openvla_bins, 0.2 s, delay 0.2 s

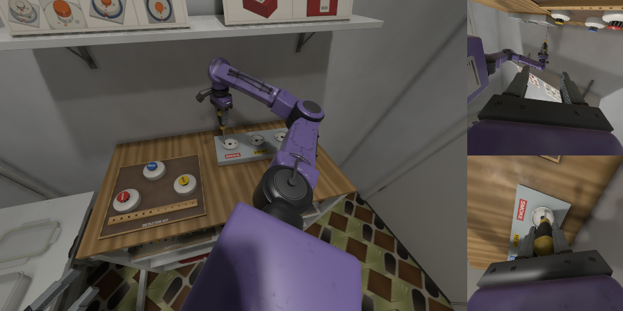R -52 -164 717, 0 66 75, -65 -58 50, 30. L -344 290 350, 46 -63 62, -89 -34 30, 60. Base. Head -62 49. Camera 647, 0 -65 -76

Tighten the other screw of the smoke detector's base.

130 128 128 128 78 71 56 128 128 128 128 128 128 164 128 128 128 128 128
